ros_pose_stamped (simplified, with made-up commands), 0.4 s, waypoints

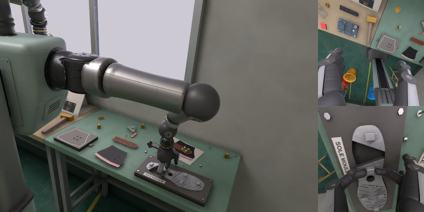R 264 -491 29, 9 -2 -100, 96 -28 9, 17, tips 0 -19 128, 23 81 144, 0 16 130, -23 78 145. L 446 190 395, 0 0 -100, 0 -100 0, 126, tips 0 76 145, 23 -74 147, 0 -74 147, -23 -74 147. Base. Camera -495 -558 701, 90 14 -42, 19 -98 8
right_pose: {position: {x: 0.2643, y: -0.4909, z: 0.0290}, orientation: {x: 0.799, y: 0.600, z: 0.029, w: 0.036}}
right_gripper: {position: 0.0169}
right_thumb: {thumb_x: 0.0000, thumb_y: -0.0187, thumb_z: 0.1282}
right_index: {index_x: 0.0230, index_y: 0.0806, index_z: 0.1442}
right_middle: {middle_x: 0.0000, middle_y: 0.0159, middle_z: 0.1304}
right_ring: {ring_x: -0.0230, ring_y: 0.0781, ring_z: 0.1451}
left_pose: {position: {x: 0.4462, y: 0.1903, z: 0.3948}, orientation: {x: -1.000, y: 0.000, z: 0.001, w: 0.001}}
left_gripper: {position: 0.1261}
left_thumb: {thumb_x: 0.0000, thumb_y: 0.0757, thumb_z: 0.1449}
left_index: {index_x: 0.0230, index_y: -0.0740, index_z: 0.1466}
left_middle: {middle_x: 0.0000, middle_y: -0.0740, middle_z: 0.1466}
left_ring: {ring_x: -0.0230, ring_y: -0.0740, ring_z: 0.1466}
base: {forward: 0.0000, left: 0.0000, turn_left: 0.000}

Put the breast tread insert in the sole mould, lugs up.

right_pose: {position: {x: 0.2643, y: -0.4913, z: 0.0308}, orientation: {x: 0.799, y: 0.600, z: 0.029, w: 0.036}}
right_gripper: {position: 0.0202}
right_thumb: {thumb_x: 0.0000, thumb_y: -0.0196, thumb_z: 0.1292}
right_index: {index_x: 0.0230, index_y: 0.0947, index_z: 0.1360}
right_middle: {middle_x: 0.0000, middle_y: 0.0179, middle_z: 0.1300}
right_ring: {ring_x: -0.0230, ring_y: 0.0941, ring_z: 0.1361}
left_pose: {position: {x: 0.4464, y: 0.1903, z: 0.3948}, orientation: {x: -1.000, y: 0.000, z: 0.001, w: 0.000}}
base: {forward: 0.0000, left: 0.0000, turn_left: 0.001}
